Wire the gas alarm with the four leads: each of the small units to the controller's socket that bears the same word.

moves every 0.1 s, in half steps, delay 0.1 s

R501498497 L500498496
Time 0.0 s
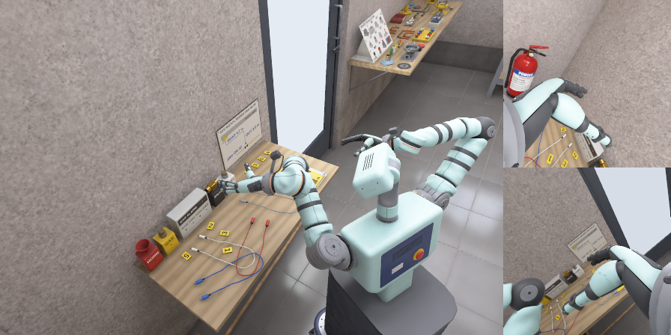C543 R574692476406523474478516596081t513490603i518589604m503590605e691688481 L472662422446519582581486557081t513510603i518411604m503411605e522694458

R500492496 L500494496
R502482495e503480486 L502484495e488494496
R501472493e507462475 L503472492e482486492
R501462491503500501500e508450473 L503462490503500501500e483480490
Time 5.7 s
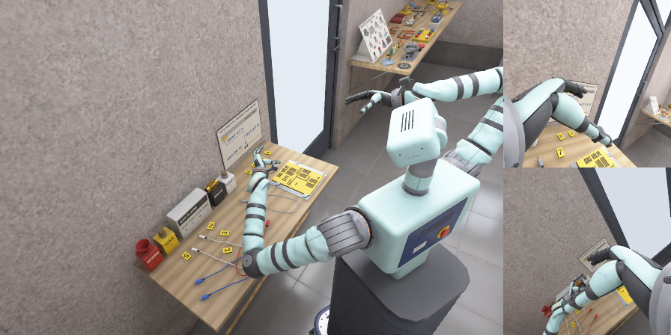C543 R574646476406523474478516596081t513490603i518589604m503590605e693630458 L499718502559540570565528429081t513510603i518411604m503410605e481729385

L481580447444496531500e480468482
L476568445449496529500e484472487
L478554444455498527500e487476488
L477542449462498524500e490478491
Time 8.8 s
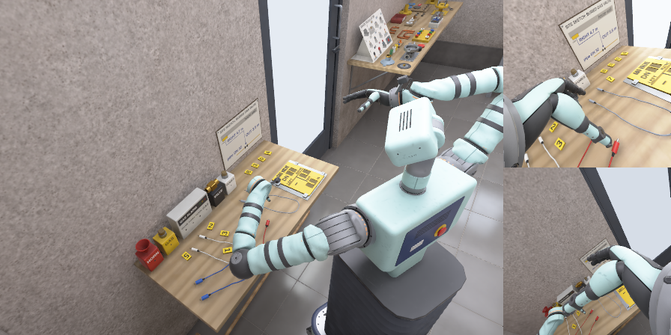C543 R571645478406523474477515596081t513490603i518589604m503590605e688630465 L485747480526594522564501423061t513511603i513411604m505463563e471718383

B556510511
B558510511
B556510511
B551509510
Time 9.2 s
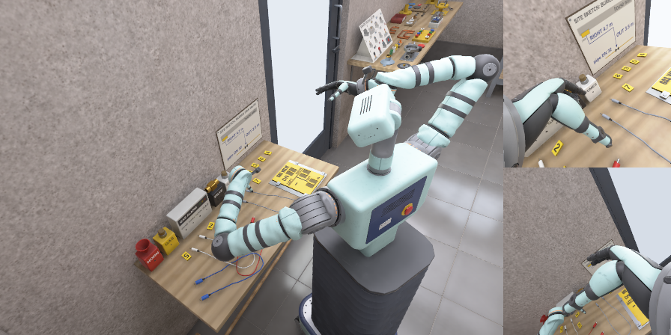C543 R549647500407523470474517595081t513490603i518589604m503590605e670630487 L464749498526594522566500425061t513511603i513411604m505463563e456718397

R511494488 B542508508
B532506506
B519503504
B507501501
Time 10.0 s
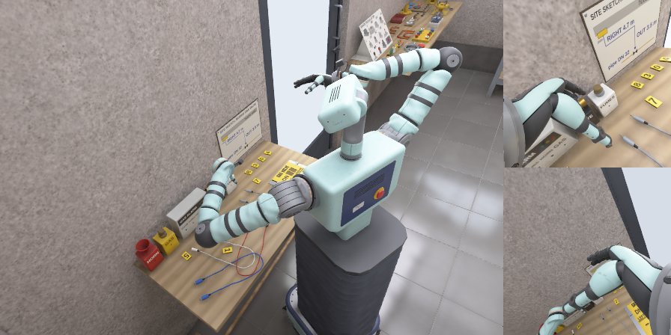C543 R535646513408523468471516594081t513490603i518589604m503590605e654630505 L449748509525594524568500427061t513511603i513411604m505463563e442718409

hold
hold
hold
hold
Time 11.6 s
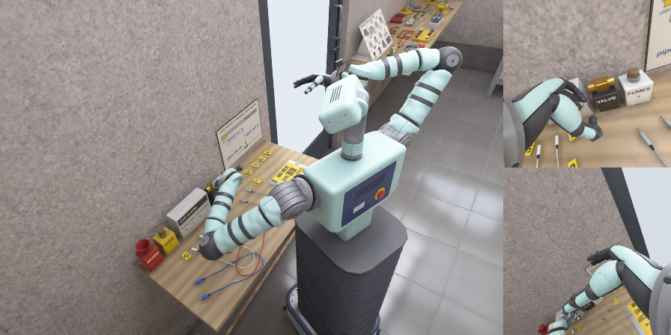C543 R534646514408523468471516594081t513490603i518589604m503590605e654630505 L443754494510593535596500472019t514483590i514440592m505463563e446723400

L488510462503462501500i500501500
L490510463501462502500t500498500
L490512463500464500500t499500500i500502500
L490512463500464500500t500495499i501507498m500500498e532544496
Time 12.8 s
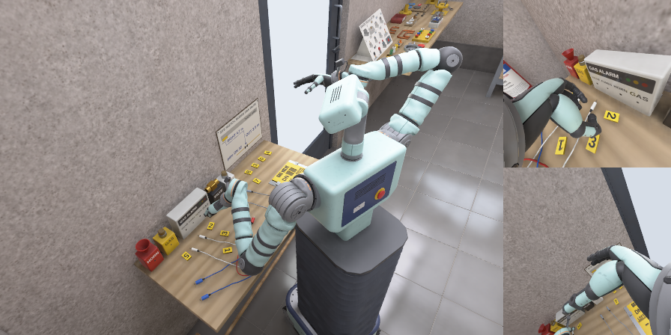C543 R534646514408523468471516594081t513490603i518589604m503590605e654630505 L433764468476591533581499559015t514480590i514441591m505464562e482756404

L486520469499462503500e561526539
L487524473501462502500e553520542
L488526476501462502500e545516542
L488528481501466502500e533510538
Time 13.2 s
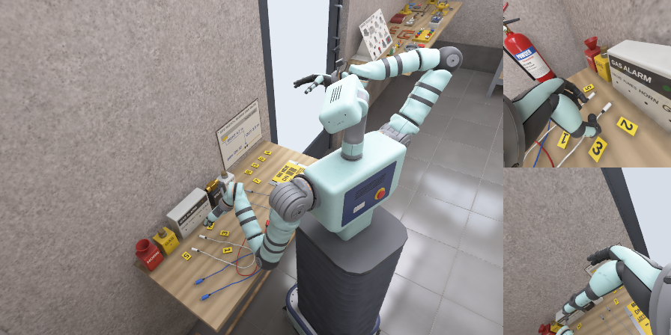C543 R534646514408523468471516594081t513490603i518589604m503590605e654630505 L430768462468591526563500578015t514480590i514441591m505464562e491760410

L490528488501470502500e524504536
L492524496501474502500e520502538
L494520500500480500500
L494518502500490500500
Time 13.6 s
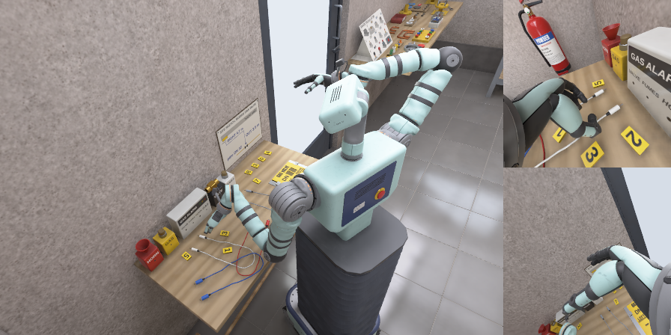C543 R534646514408523468471516594081t513490603i518589604m503590605e654630505 L427775459462591518542500591015t514480590i514441591m505464562e498762418

L496516501
hold
L499500498
hold
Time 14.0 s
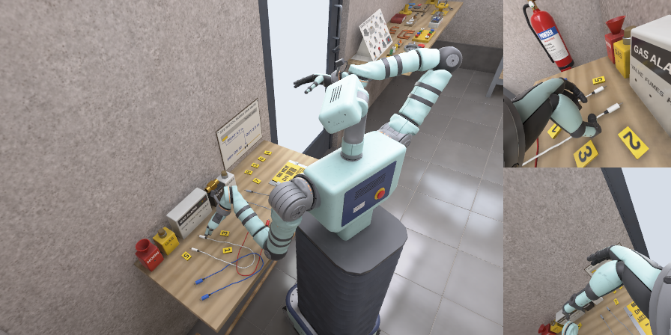C543 R534646515408523468471516594081t513490603i518589604m503590605e654630505 L426779459461591516538500592015t514480590i514441591m505464562e498762419

hold
hold
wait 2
L498498501
hold
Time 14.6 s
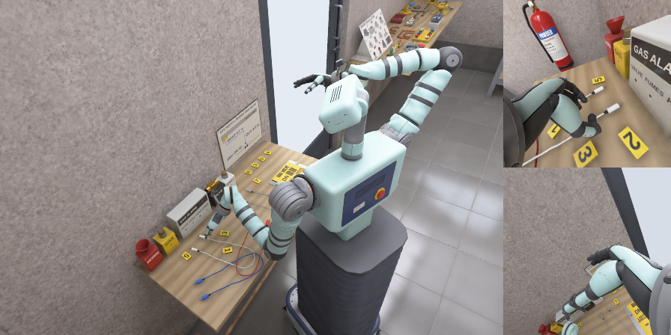C543 R534646514408523468471516594081t513490603i518589604m503590605e654630505 L426779459461591517538500592015t514480590i514441591m505464562e498762419

hold
hold
L487508500
L473520502500498500500
L463530503
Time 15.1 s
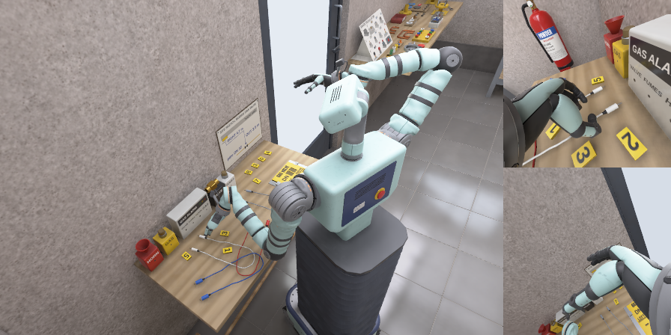C543 R534646514408523468471516594081t513490603i518589604m503590605e654630505 L425780460461591516538500592015t514480590i514441591m505464562e496761419

L459536505
L468538504501500502500
L477536501
L489530499500500500500
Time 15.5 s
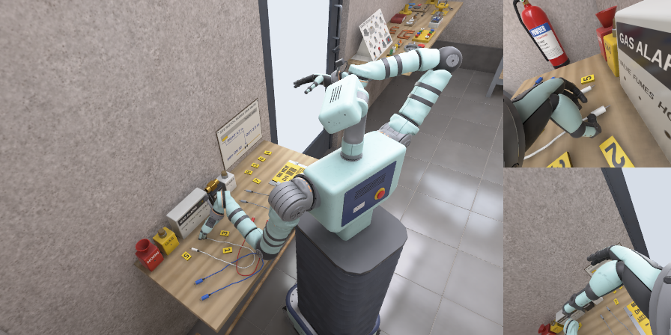C543 R534646514408523468471516594081t513490603i518589604m503590605e654630505 L416788461460590516537500593015t514480590i514441591m505464562e490760419

L498524501e502500506
L500516500
L502508499
hold
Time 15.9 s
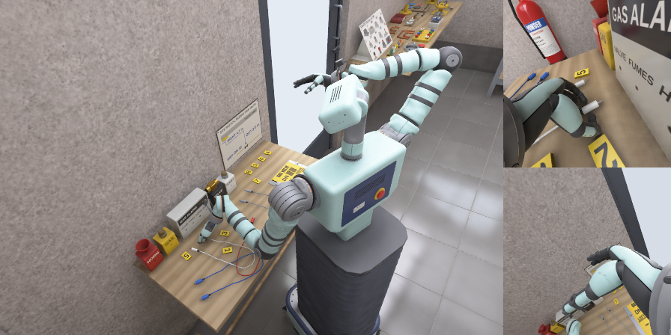C543 R534646514408523468471516594081t513490603i518589604m503590605e654630505 L415794461460591515537500593015t514480590i514441591m505464562e489759420

hold
hold
Lt500495500i500505500
hold
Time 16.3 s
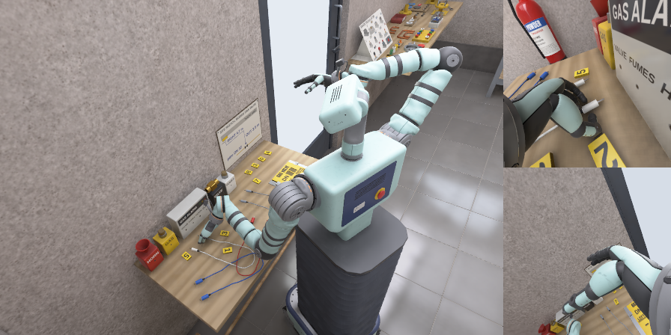C543 R534646514408523468471516594081t513490603i518589604m503590605e654630505 L415795461460590516537500593015t514480590i514441591m505464562e489759419

hold
Li501504500
L499500498i501504500
Lt499498500i500504500
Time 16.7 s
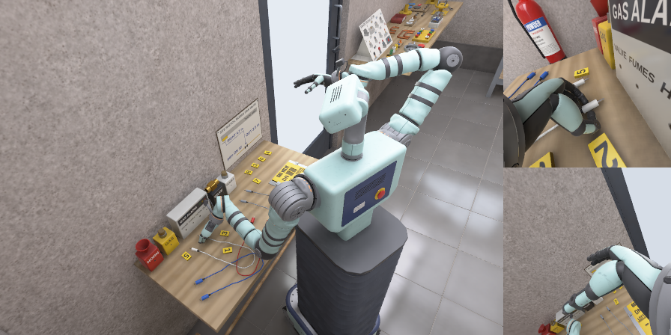C543 R534646514408523468471516594081t513490603i518589604m503590605e654630505 L415795461460590516537500593007t515475590i515448591m505464562e489759419

Lt500497500i500504500
Li500504501
Lt500497501i501504501
Lt499499500
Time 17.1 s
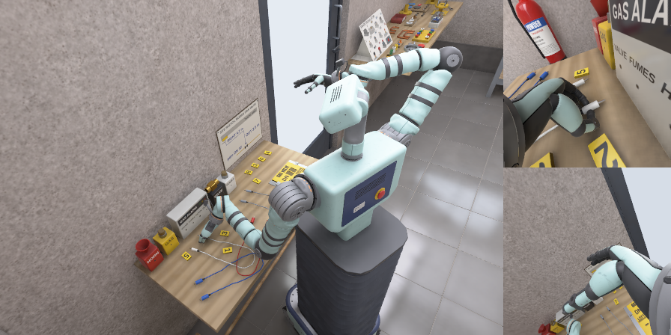C543 R534646514408523468471516594081t513490603i518589604m503590605e654630505 L415795461460590516537500593004t515473590i515451592m505464562e489759419

Lt500499499i500502499
Lt500496498i500504497m500500498
Lt501494497i501506496m500500497
Li501505497
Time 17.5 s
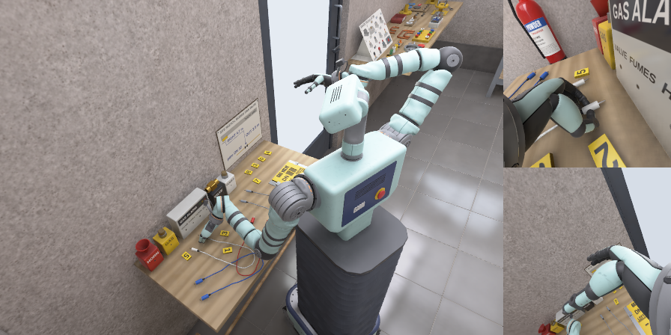C543 R534646514408523468471516594081t513490603i518589604m503590605e654630505 L415795461460590516537500593002t515473590i515452591m505464561e489759419

L502494499t500493497i501506497m500500497
L500480500t500493498
L502458499502502499500t500495499i501504499m500500497
L505436503503506497500t500498500i500502500
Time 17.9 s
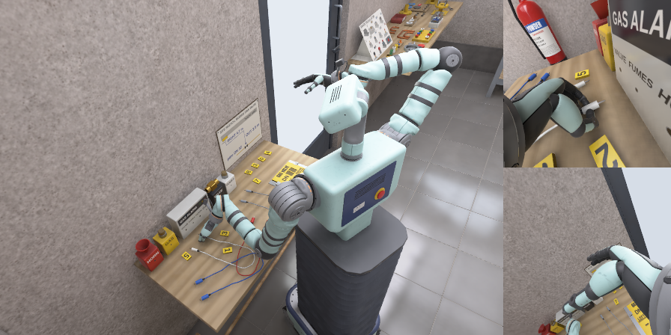C543 R534646514408523468471516594081t513490603i518589604m503590605e654630505 L415790461461591517538499593002t515472590i516452591m505463557e490760420

L512420511503510495500t501497499i501503499m500500497e505500515
L524412522504514494500i501504498e508500525
L539428536506516492500t501495498i501505497m500500498e520500536
L555460554508516491500i501506497m500499498e532502540
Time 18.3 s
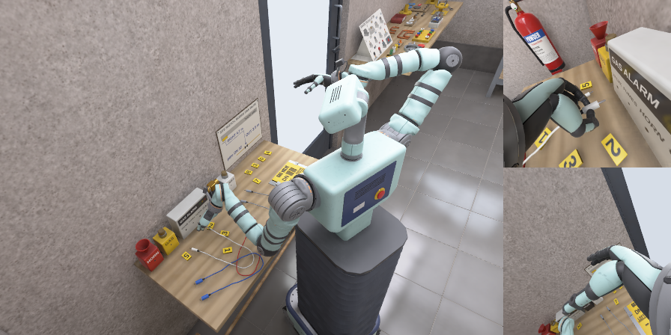C543 R534646514408523468471516594081t513490603i518589604m503590605e654630505 L419775465466591523546495589002t515472590i516452592m505463555e491760423

L559490561506514492500t501494497e534502533
L554512556504514492500t501493497i501507496
L540526546504512492500t500495498i500505497
L524538530504510492500t500498499i500503498
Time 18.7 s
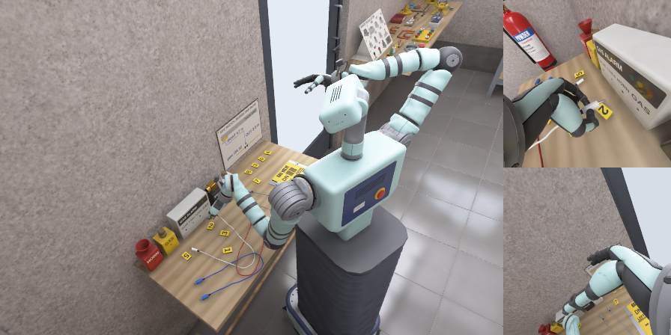C543 R534646515408523468471516594081t513490603i518589604m503590605e654630505 L431774478475592530555489583002t515472590i516453591m505462553e498760430

L510540518504508494500m500500501
L498536507503506497500t501497499
L496528501t501495498i501504498e486500481
L498516501500502500500t501496499m500500499
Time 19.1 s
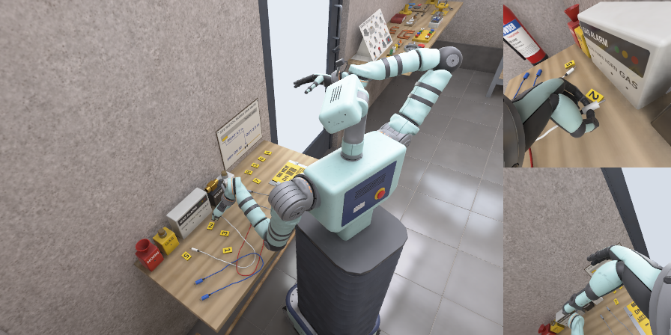C543 R534646514408523468471516594081t513490603i518589604m503590605e654630505 L433783482479592532559485580003t515473590i516453591m505462554e498760429

L498506501t500497499i500503499m501500500
L499500498m500500501
L499498498502500499500
hold
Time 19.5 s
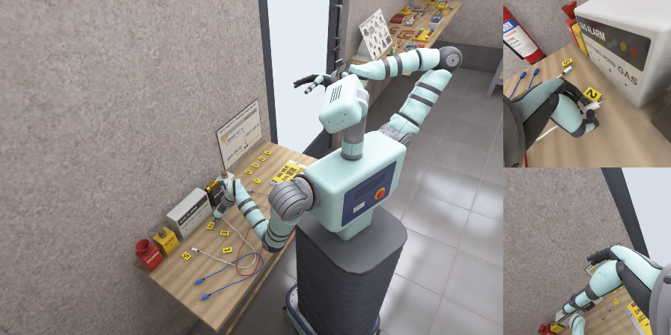C543 R534646515408523468471516594081t513490603i518589604m503590605e654630505 L433785482480592533559485579003t515473590i515452592m505463554e496760427

hold
hold
L491496505500498500500
L483496512501496502500
L477496514501494502500
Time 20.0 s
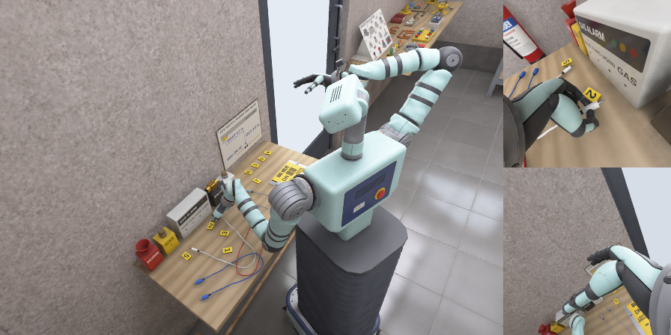C543 R534646514408523468471516594081t513490603i518589604m503590605e654630505 L432785483480592533559484580003t515473590i515452592m505463555e496760428

L474494517501492502500
L476496516
L480496515503496501500
L483496512
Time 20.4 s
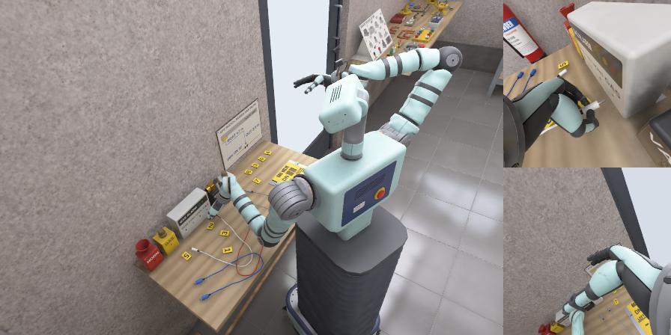C543 R534646515408523468471516594081t513490603i518589604m503590605e654630505 L426785487477592532555485582003t515473590i515452592m505463555e491757434

L488496508500500500500
L491496505
L494496502
hold
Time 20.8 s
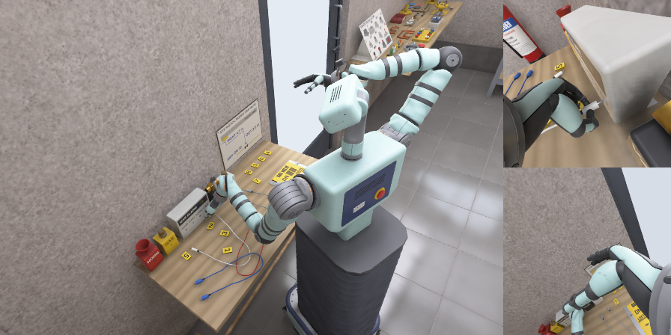C543 R534646515408523468471516594081t513490603i518589604m503590605e654630505 L423785489477592532554485583003t514473590i515452592m505463555e489756435

Lt502496499i501504498
Lt502495498i501505497m500500499
Lt502494498i501506497
Lt502492497i502508496
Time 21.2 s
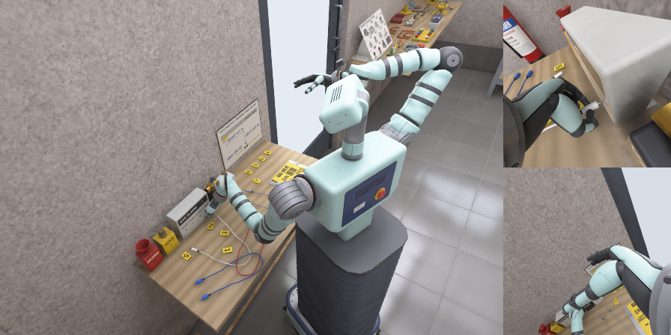C543 R534646514408523468471516594081t513490603i518589604m503590605e654630505 L423785489477592532554485583002t515472590i515452592m505463555e489756435

L498498501501500502500t503485493i503514491
L499498503503500503500t504478486i505520484
L496498506504500505500
L492498507504498505500t504478486i505520484m500500499
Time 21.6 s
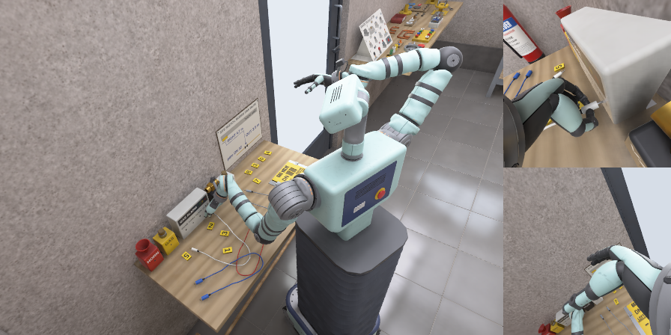C543 R534646514408523468471516594081t513490603i518589604m503590605e654630505 L423785489475591533555485582001t515471590i516453591m505463554e489757435

L492498509e487496500
L492496509501500502500
L490496509
L489496512
